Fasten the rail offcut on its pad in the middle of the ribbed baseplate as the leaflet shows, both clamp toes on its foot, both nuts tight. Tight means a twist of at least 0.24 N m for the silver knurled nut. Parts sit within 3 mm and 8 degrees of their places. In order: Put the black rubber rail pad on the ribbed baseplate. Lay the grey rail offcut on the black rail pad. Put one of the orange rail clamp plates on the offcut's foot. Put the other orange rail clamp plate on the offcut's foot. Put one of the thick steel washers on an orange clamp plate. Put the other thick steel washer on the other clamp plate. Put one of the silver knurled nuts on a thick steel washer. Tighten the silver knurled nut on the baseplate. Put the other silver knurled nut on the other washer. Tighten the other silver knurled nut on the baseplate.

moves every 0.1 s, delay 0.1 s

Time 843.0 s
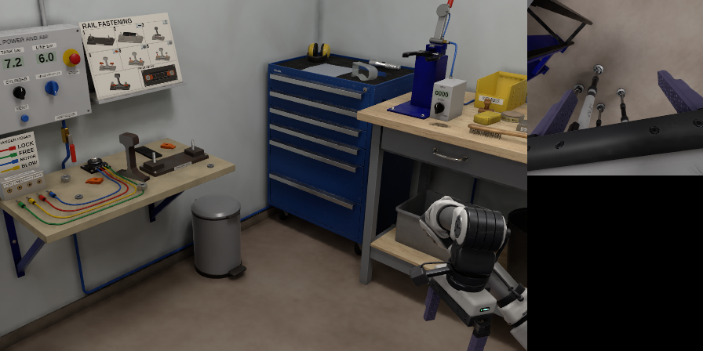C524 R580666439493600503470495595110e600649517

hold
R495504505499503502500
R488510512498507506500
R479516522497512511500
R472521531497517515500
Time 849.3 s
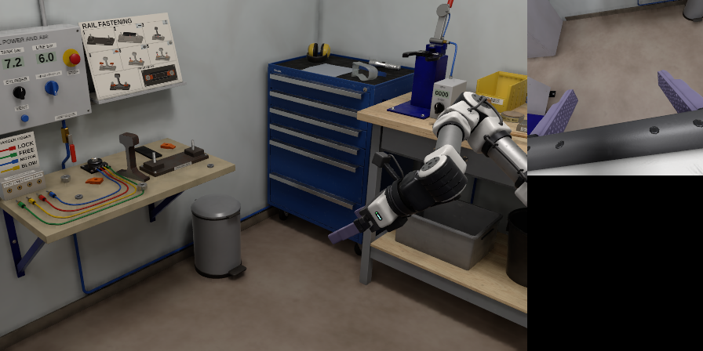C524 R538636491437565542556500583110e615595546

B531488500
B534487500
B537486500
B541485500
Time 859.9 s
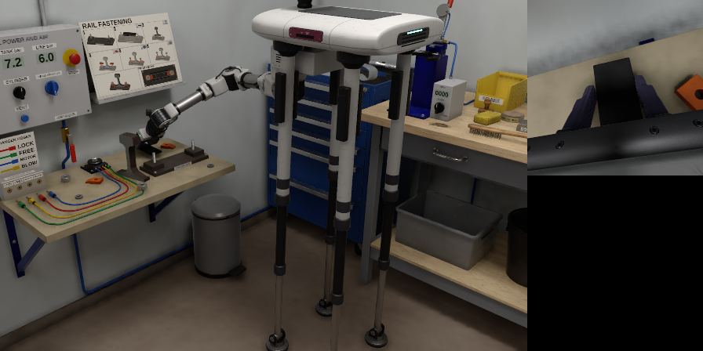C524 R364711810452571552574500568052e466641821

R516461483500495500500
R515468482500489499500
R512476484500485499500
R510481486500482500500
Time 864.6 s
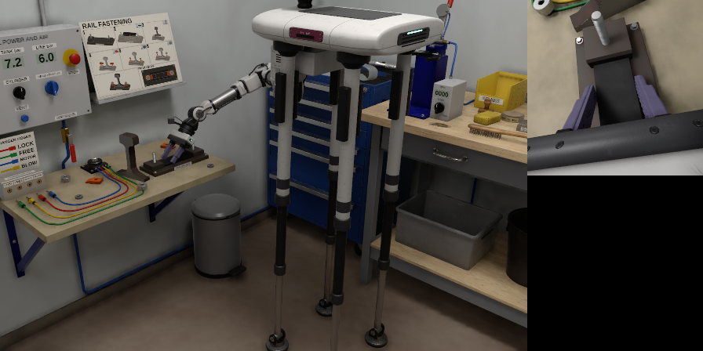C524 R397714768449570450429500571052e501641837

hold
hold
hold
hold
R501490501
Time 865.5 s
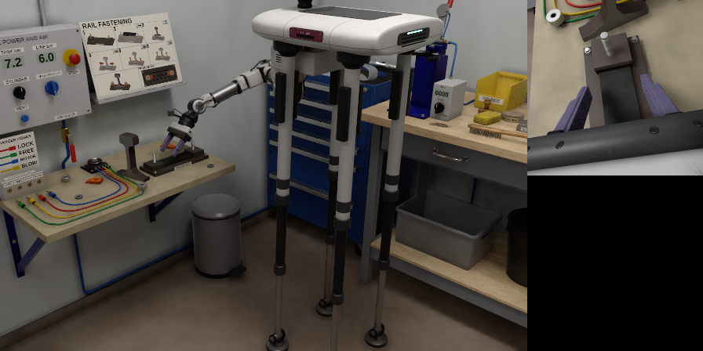C524 R397703768450570448428500570075e503637838

R479458485499494501500
R474461481498493501500
R472462481498493501500
R471462481498494502500
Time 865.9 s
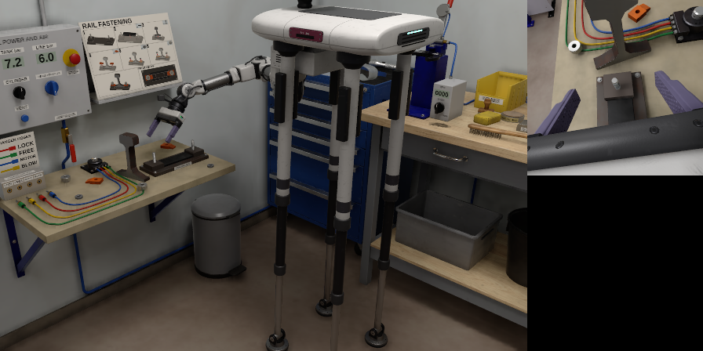C524 R390688763453568444423500564102e497633836

R471463481498494502500
R472467481498494501500
R475472482499495501500
R481485484499496501500
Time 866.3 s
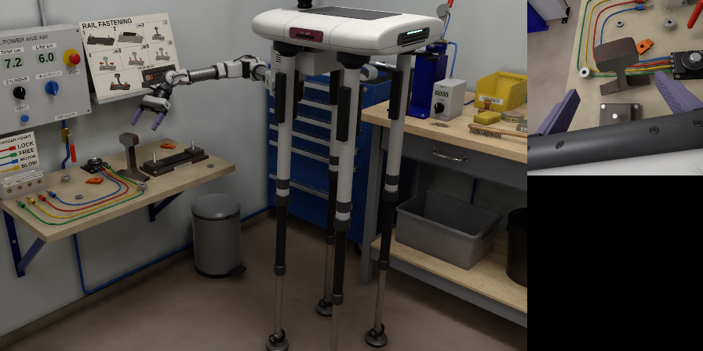C524 R376671753458565437417500555102e483631832

R486497488
R493502493
hold
R500500500
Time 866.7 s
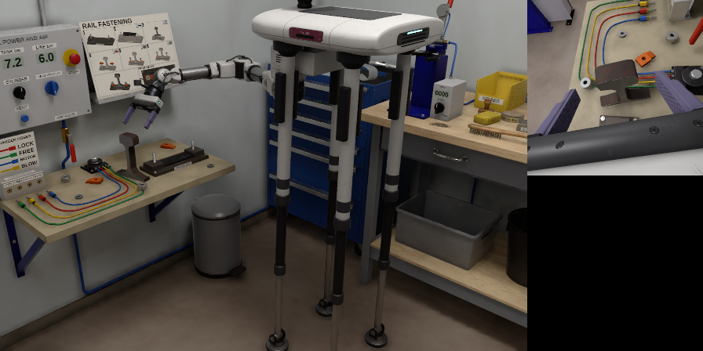C524 R372669749460565435415500553102e476631828

hold
R499502499500499500494
R497509494
R494517490
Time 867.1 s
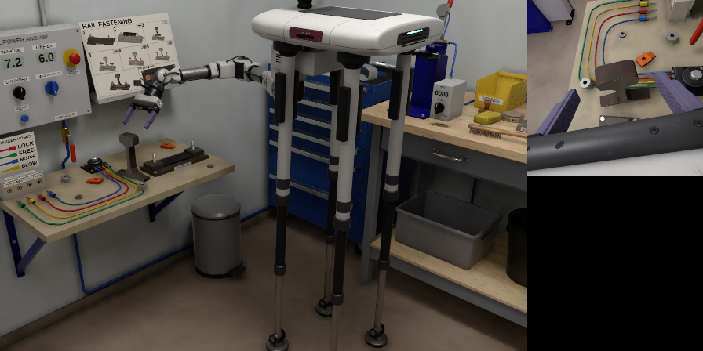C524 R371669748460564435415500552102e476632828

R491521487
R490521486
R491518485
R491516486
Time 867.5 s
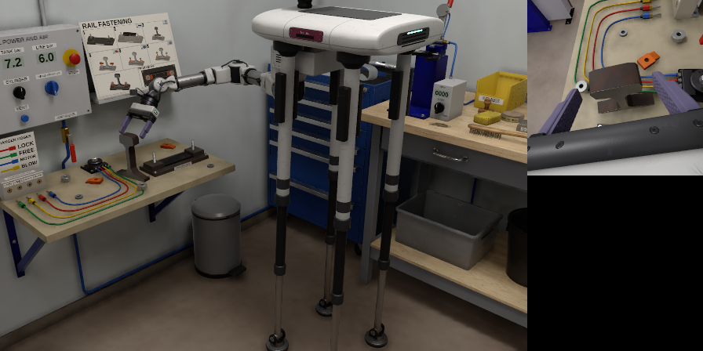C524 R368677743460565435415500552096e471635825

R492513488
R493511489
R496506494
R499502497
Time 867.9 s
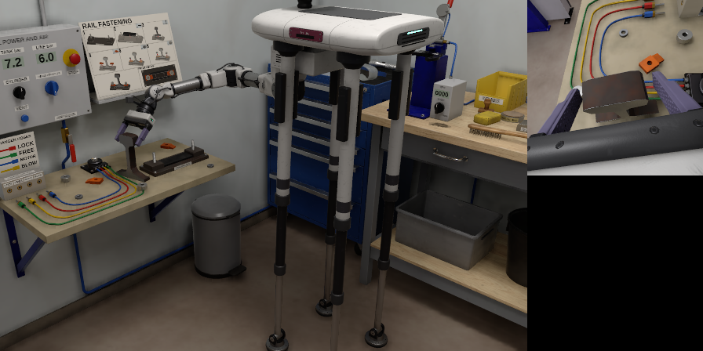C524 R364683738460565435415500552096e466638821

R500500500
hold
R500500500500500500460
R500500500500500500460
R500500500500500500460
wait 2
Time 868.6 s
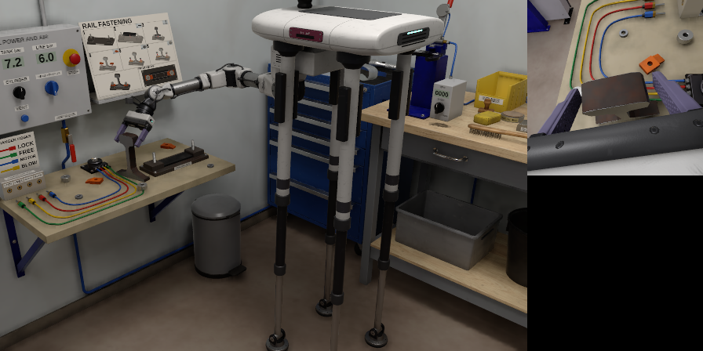C524 R364683737460565435415500553096e466638821

R500500500500500500460
R500500501500500500460
R500500501500500500490
R500500500500500500490
R500500500500500500490
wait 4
R500489501
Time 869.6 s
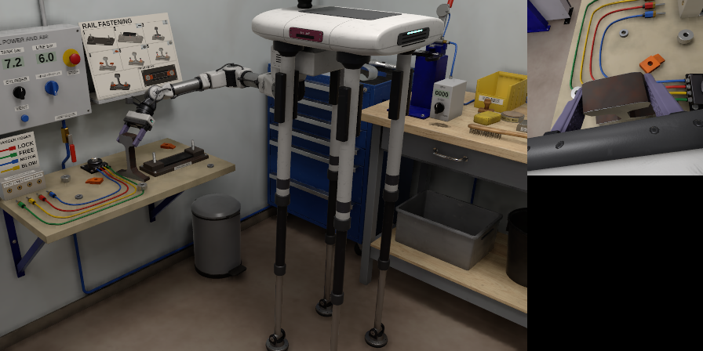C524 R364683737460565435415500553073e466638821

R500478501500501500500
R499467502499507501500
R501463502499513502500
R506464506500517501500
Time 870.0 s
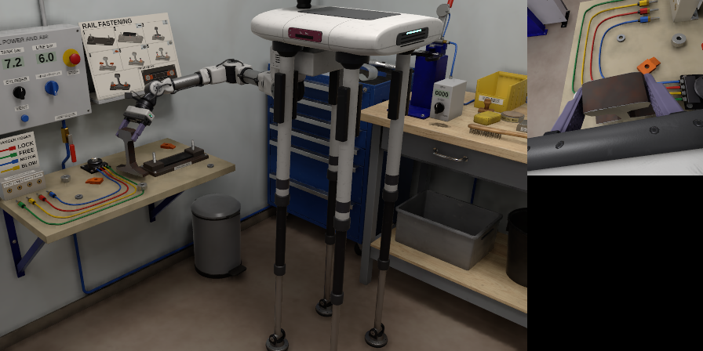C524 R364676738456564438419500558073e466633821

R508466508500518500500
R510469510500518501500
R513474510500518501500e516443492
R515476511500518500500e517453492
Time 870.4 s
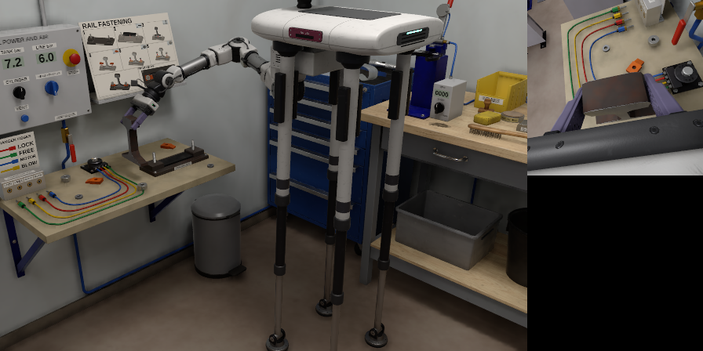C524 R367665741441564452437500577073e472610822

R517476510500518500500e518470497
R518478511499519500500e518488504
R518479512499519501500e515503509
R518481514499519501500e513510511
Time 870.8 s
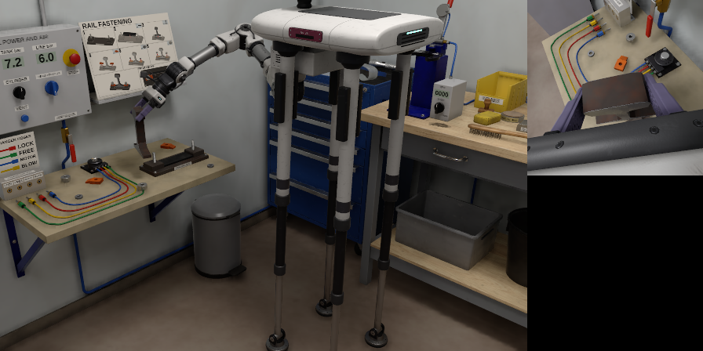C524 R374658745431565470460500592073e479596821

R520483514499518502500e511513510
R522486514499518502500e509516510
R522488515499519501500e505517508
R523492515499519501500e502517506
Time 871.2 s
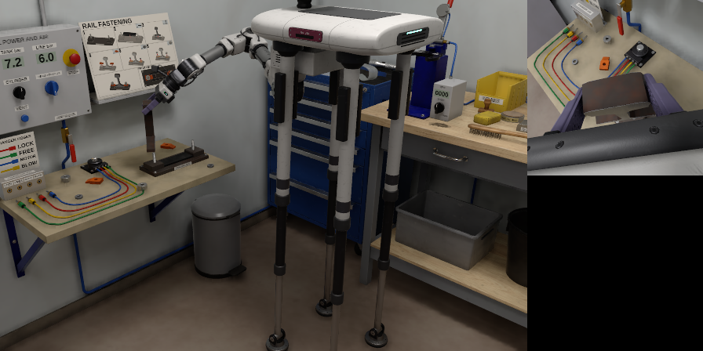C524 R382653751425565490486499599073e484601825

R523495515499519501500e502509504
R524498515500518501500e502499500
R524501514500518501500e499496497
R524505514500519501500e496496496
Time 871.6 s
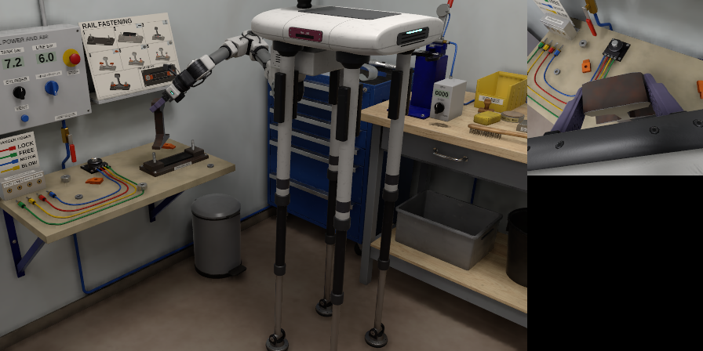C524 R392653758424565510513500599073e485604827

R523508514500519500500e492496494
R522510514500519500500e490497493
R520511513500519500500e487500493
R519514512500519500500e483503491
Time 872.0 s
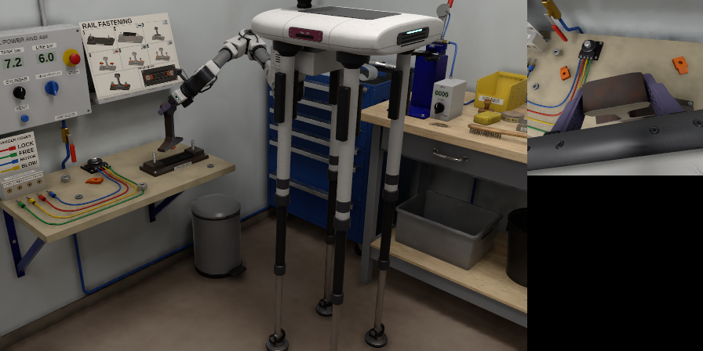C524 R400659763430564530540501592073e482602825

R517515512501519500500e481505491
R514515511501518500500e480507491
R511514510500516500500e483508492
R506510509500513500500e487502492
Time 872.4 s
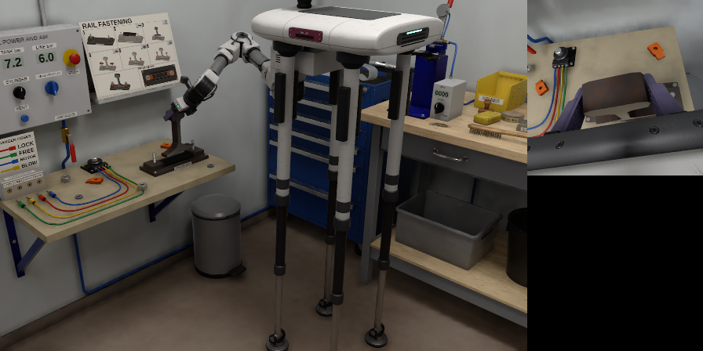C524 R406667768440564547562500578073e475605822

R503506506501509499500e490497492
R502500503e495495494
R502497500500501500500e499497497
Re501498499
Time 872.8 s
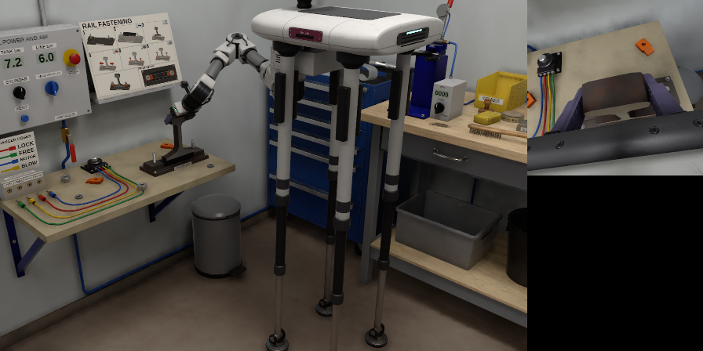C524 R407671771446565554570500571073e470605819

R502494499
R501495500
R495496506
R488497513
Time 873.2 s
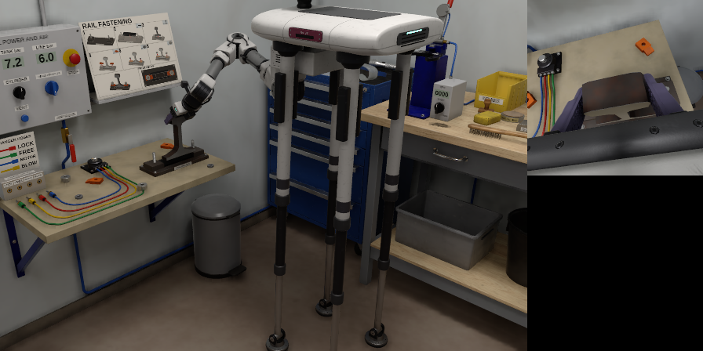C524 R406671771446565553570500571073e471605819

R487498514
R491500511
R496502504
R500504500
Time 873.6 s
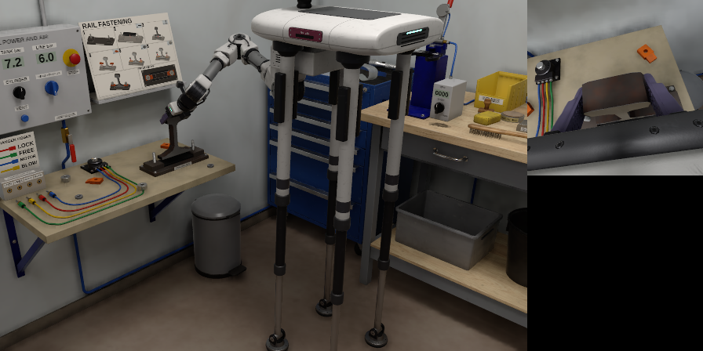C524 R401672776445564554570500571073e473606821

R502506498500500500500
R502506498e496503498
R502502498e497501498
R502497498e499498498
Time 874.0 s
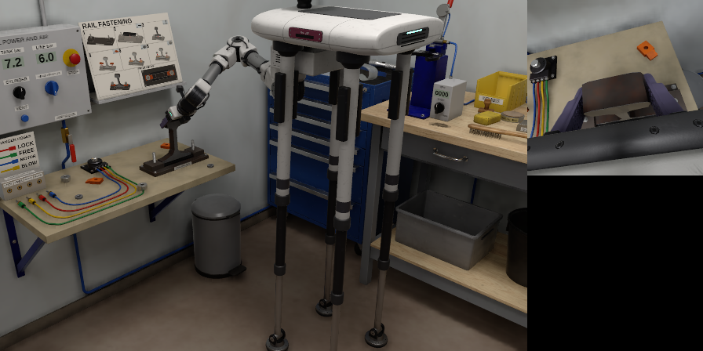C524 R401677777446564554570500571073e472609821

Re500499499
hold
R500500500500500500518
hold
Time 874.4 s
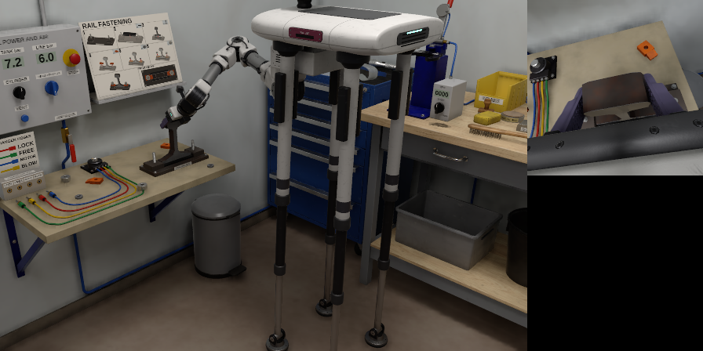C524 R401677777446564554570500571073e471609821

hold
hold
hold
hold
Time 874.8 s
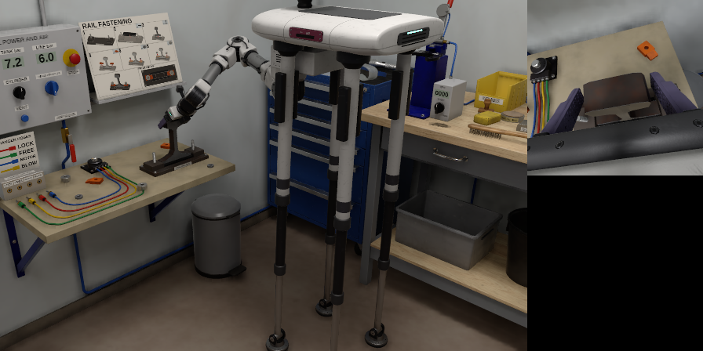C524 R401677777446564554570500571091e471609821

R501501500
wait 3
R506492494
R512482489500501500500
R516471485500503500500e498483492
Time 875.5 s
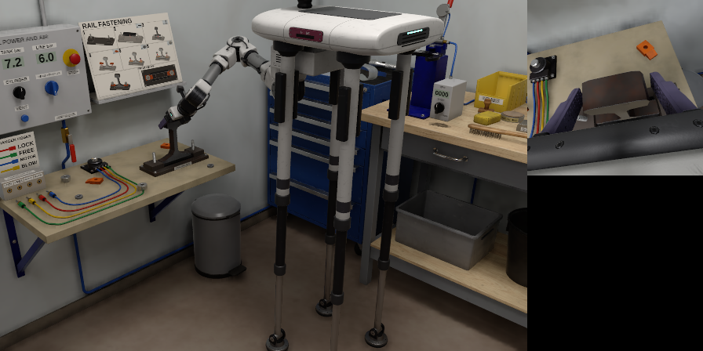C524 R402676776446564554570500571091e471609821

R515465488499507499500e498481491
R502467506497514498500
R487474528496519497500
R479486543495521496500
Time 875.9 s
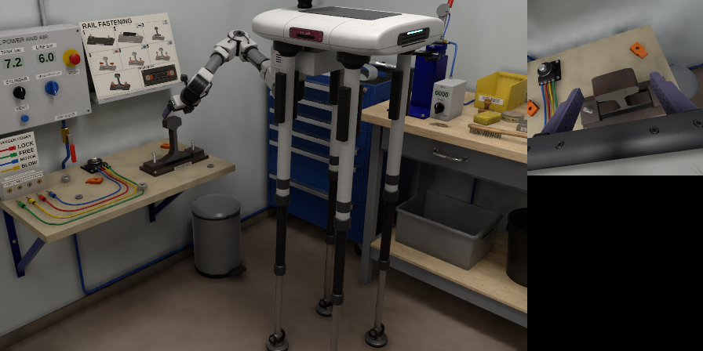C524 R407664771450566557575500566091e471602819

R477497547495522497500
R479509547495522498500
R481519545495521498500
R484529542496521499500
